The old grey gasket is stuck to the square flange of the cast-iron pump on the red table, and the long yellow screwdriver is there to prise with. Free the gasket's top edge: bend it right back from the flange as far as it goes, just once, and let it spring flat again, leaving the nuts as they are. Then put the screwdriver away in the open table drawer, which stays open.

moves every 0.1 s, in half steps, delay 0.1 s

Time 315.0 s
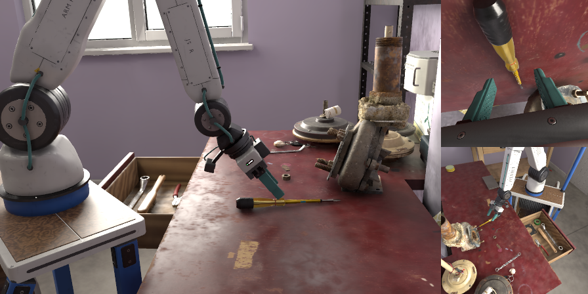C518 R528603476560580505491500600057

R507524501
R507518501
R506516500
hold
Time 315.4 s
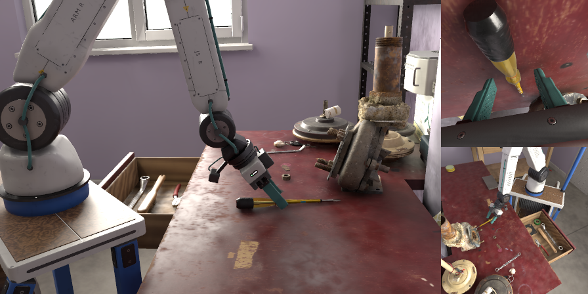C518 R529608476560580505491500600057

R500502500
R500500500500500500460
R500500500500500500460
R500500500500500500460
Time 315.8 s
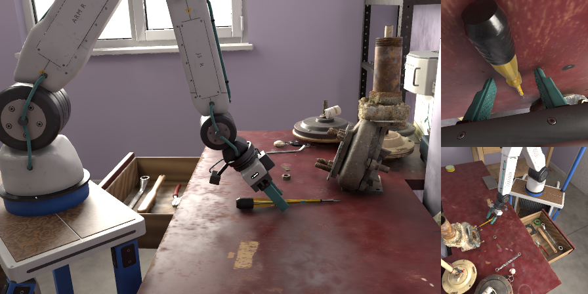C518 R530609476560580505491500600057

hold
R500500500500500500474
hold
hold
hold
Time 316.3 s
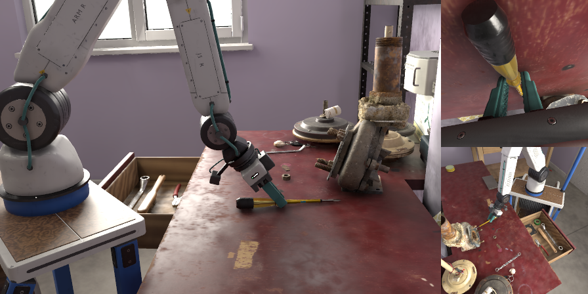C518 R530609476560580505491500600020

hold
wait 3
R485492489
R470482480
R467470479
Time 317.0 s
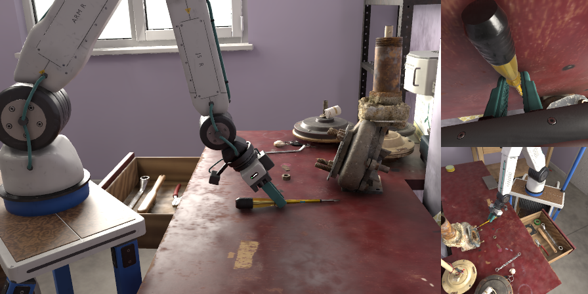C518 R528608475560580505491500600019

R473460481498498501500
R478438472489490505500
R484418466479480507500
R494408466471470510500
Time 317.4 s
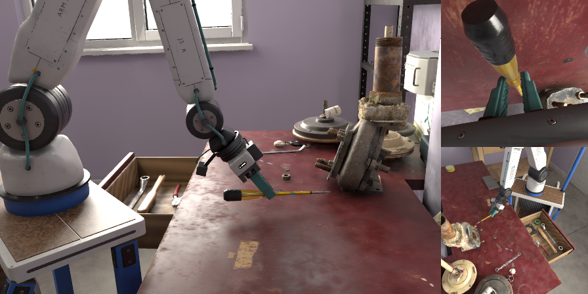C518 R522599470559581504487504599019

R507410469470464510500
R518424480478468509500
R525442488483472507500
R527452491487474505500
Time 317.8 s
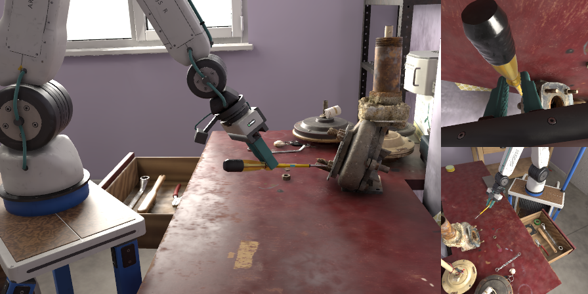C518 R523580464553585502464521591019

R536444492490470506500
R556430494490458513500
R576424497492448516500
R589430496497444519500
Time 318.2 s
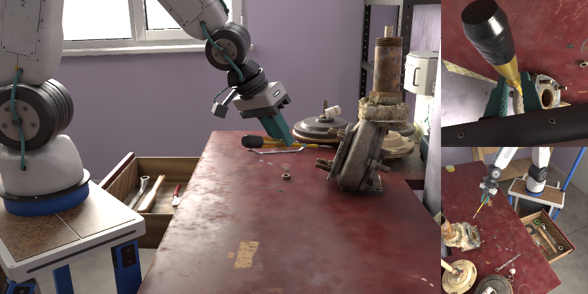C518 R532567462546589506440525576019

R596444497504444520500
R602462497511442521500
R594480498515448520500
R574498500515460515500
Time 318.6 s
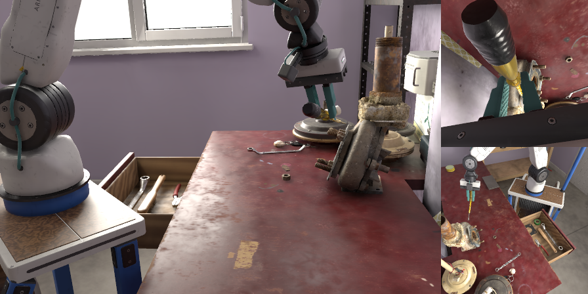C518 R553554461525594524411512544019

R546504501510474509500
R520504501
R503500501502498499500
hold
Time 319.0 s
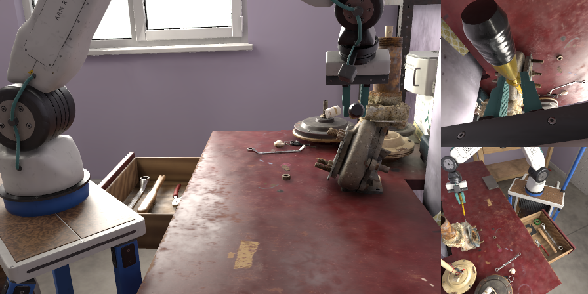C518 R564555461511593535403502524019

R500498500
hold
hold
hold
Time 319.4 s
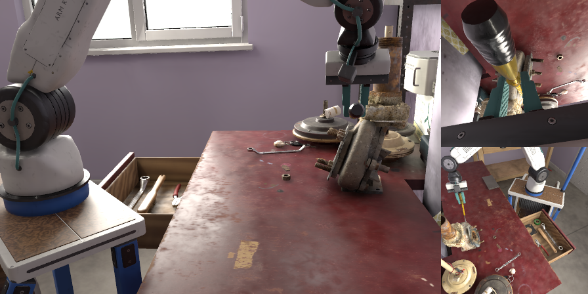C518 R564554461511593536403502524019

R500498500
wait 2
R512512523
R523528547
R524536557
R518536555
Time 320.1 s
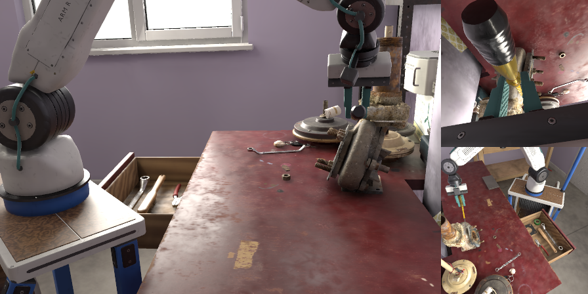C518 R567557467511593536403502524019

R514536555502502499500
R507532553504502498500
R502524547503506497500
R499518539501508497500
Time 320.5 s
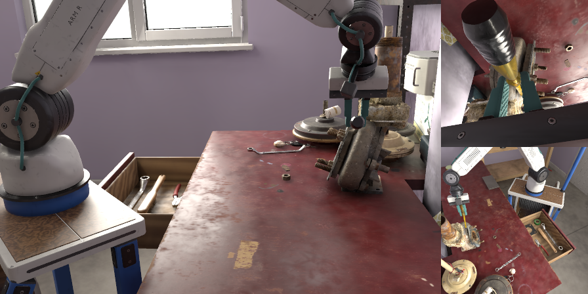C518 R570565479512592537403502525019

R493506525497512497500
R487498516493514494500
R485494511490512491500
R480494510492510490500
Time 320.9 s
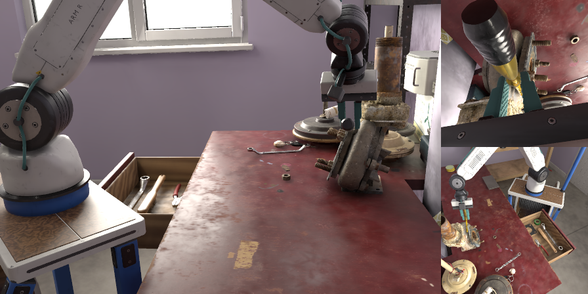C518 R569567485519593533406507534019

R479494511492506490500
R479496511491504489500
R478498509491500484500
R483502505490498480500
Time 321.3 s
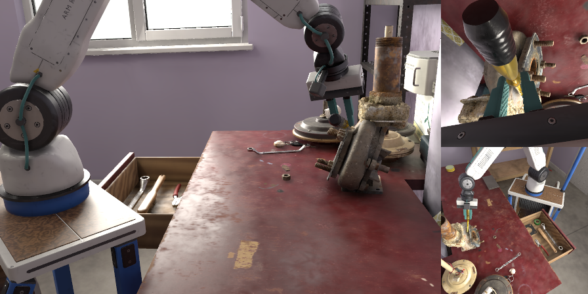C518 R566567486530593523410519540019

R484506502491498478500
R486508502491496478500
R487510501492494481500
R491512499494492485500
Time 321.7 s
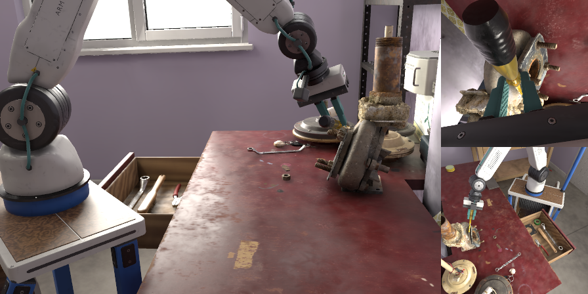C518 R563567487546587517415537538019

R493510499497494493500
hold
hold
R500496500496494506500
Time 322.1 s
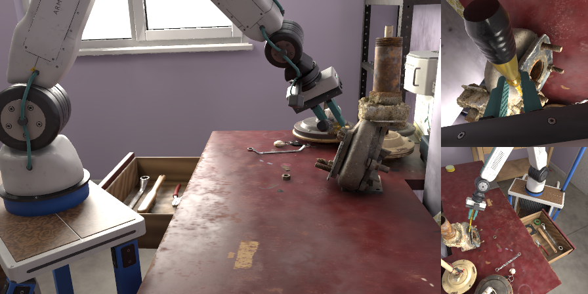C518 R562568487553583517418545535019

R503486497492490507500
R498470494
R485456495499496503500
R459452515501496497500
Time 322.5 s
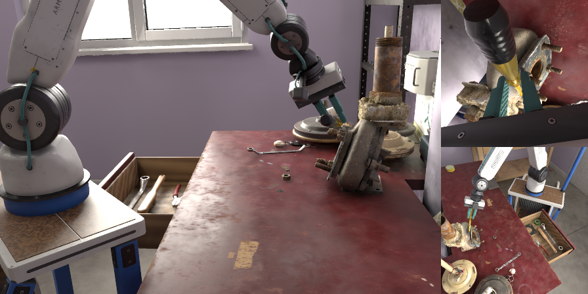C518 R563565487550585516416544531019

R432456541501496493500
R420470568500494496500
R418484584502492499500
R421492593
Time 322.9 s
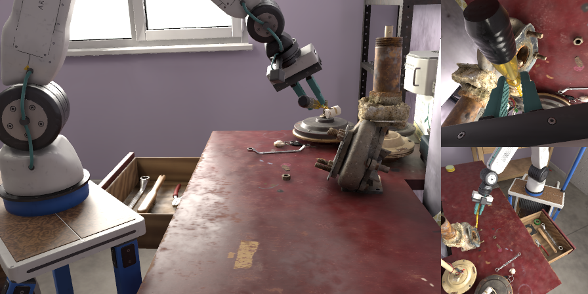C518 R550556495552583518416546528019

R427494595504496500500
R429500596506498500500
R428504594510498498500
R423514592513494495500
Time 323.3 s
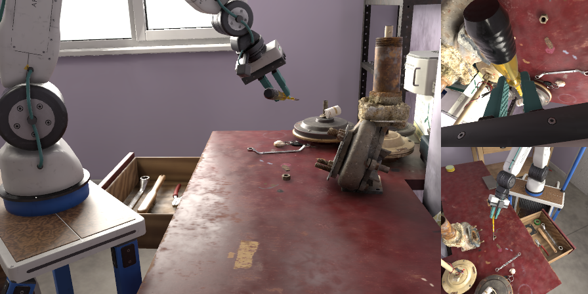C518 R533555516552583522415546527019

R418524585516490496500
R419532577516488498500
R420534569516486498500
R416540569515484500500
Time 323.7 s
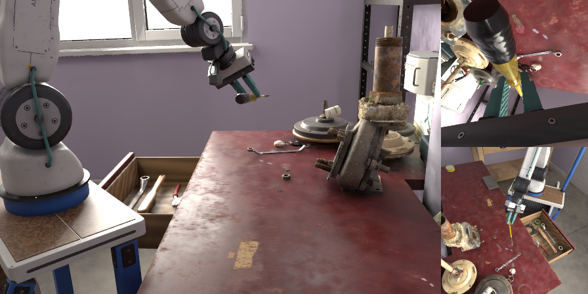C518 R516560534553578534415546526019

R410546571517480504500
R406554571518478508500
R404560567517478510500
R407564562515478511500
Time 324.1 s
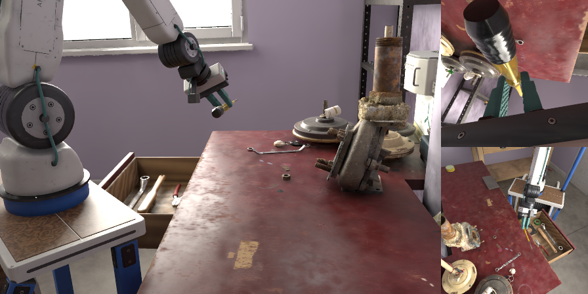C518 R497569549546574550411541520019

R408568555513480512500
R409576548511480515500
R411580541509480518500
R415588530508484519500
